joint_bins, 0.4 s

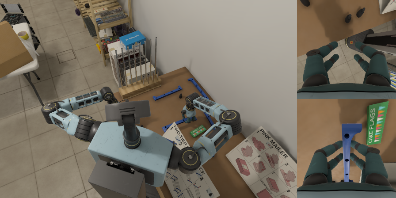R joints 96 37 -123 91 -85 60 9, 496 -194 71, 0 1 -100, -75 -66 0, 12, tips 19 -13 130, 19 14 131, -19 14 131, -19 -14 131. L joints 28 74 -45 126 -93 71 -111, 350 203 117, -5 -40 -92, -90 -39 22, 39, tips 19 28 131, 19 -28 131, -19 -28 131, -19 28 131. Torso joints 719. Base. Camera -264 -177 1273, 56 19 -81, 31 -95 -1

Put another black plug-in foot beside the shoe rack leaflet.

128 128 128 128 128 128 128 0 128 128 128 128 128 128 128 128 128 128 128 128 147 64 100 123 93 146 90 90 128 128 128 128 128 128 128 128 128 128 128 128 128 128 128 128
